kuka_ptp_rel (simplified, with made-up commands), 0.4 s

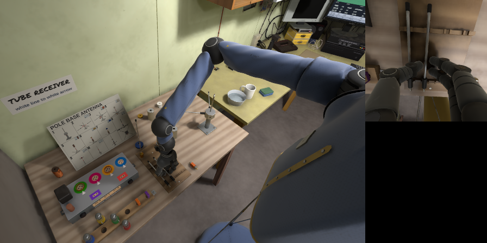R joints 81 17 -116 106 -64 -16 -80, 591 18 850, 0 0 -100, -22 -98 0, 13, tips 0 -19 176, 15 17 178, -15 17 178. Torso joints 894. Base. Camera 269 427 1837, 35 -57 -74, -81 -58 6

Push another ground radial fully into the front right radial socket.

PTP_REL {A1 -0.06, A2 -0.02, A3 -0.04, A4 -0.18, A5 0.08, A6 0.01, A7 -0.15}
GRIP(4.3)
SET_thumb({thumb_x 0.0, thumb_y 4.3, thumb_z 0.2})
SET_index({index_x 0.0, index_y -4.4, index_z 0.1})
SET_middle({middle_x 0.0, middle_y -4.4, middle_z -0.1})
